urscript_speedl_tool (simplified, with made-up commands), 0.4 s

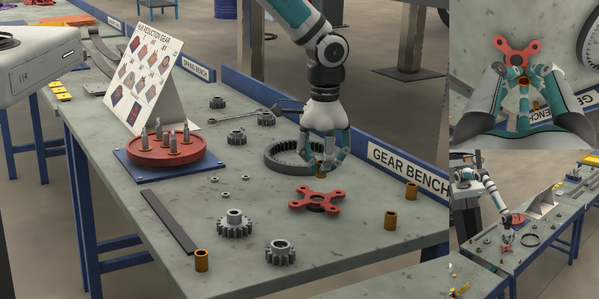R 199 495 1159, 0 100 0, 91 0 41, 18, tips 0 -17 146, 16 -5 145, 10 14 146, -10 14 146, -16 -5 146. Base. Camera 584, -1 37 93, 100 2 0

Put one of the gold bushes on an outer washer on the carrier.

speedl(in_tool([0.082, -0.038, -0.015, 0.00, 0.00, 0.00]), a=5)
rq_move(249)
set_thumb([0.000, 0.000, 0.000])
set_index([0.000, 0.000, 0.000])
set_middle([0.000, 0.000, 0.000])
set_ring([0.000, 0.000, 0.000])
set_little([0.000, 0.000, 0.000])
set_base([0.000, 0.000, 0.000])
